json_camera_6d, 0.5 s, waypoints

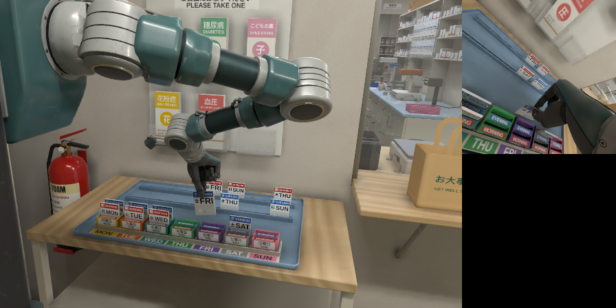R -79 105 1004, 11 96 27, 31 -29 91, 0, tips 15 38 124, 16 53 126, 7 45 63, -10 42 56, -22 42 51. Base. Camera 527, 3 -96 -28
{"arm": {"position": [-0.079, 0.105, 1.004], "rotation": [-0.944, 0.018, 0.328, 0.309, -0.290, 0.906], "gripper": 0.000, "thumb": [0.015, 0.038, 0.124], "index": [0.016, 0.053, 0.126], "middle": [0.007, 0.045, 0.063], "ring": [-0.010, 0.042, 0.056], "little": [-0.022, 0.042, 0.051]}, "base": [0.000, 0.000, 0.000]}

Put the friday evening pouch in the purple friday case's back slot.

{"arm": {"position": [-0.056, 0.117, 0.981], "rotation": [-0.944, 0.025, 0.330, 0.309, -0.288, 0.906], "gripper": 0.000, "thumb": [0.016, 0.049, 0.120], "index": [0.018, 0.043, 0.121], "middle": [0.007, 0.045, 0.063], "ring": [-0.010, 0.042, 0.056], "little": [-0.021, 0.042, 0.051]}, "base": [0.000, 0.000, 0.000]}
